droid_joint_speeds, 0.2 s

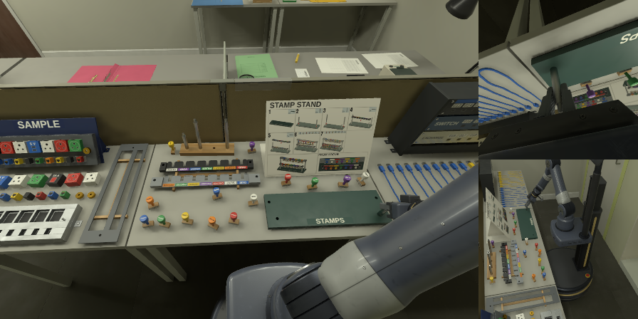R joints 69 41 104 62 38 -117, 330 -361 72, 58 -1 -81, 4 100 2, 15. Torso joints 416. Head -3 50. Camera 17 148 717, 64 -3 -77, -5 -100 0

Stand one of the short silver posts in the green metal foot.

[0.00, 0.00, -0.01, -0.03, 0.01, 0.03, 0.66, 0.000, 0.00, 0.00]
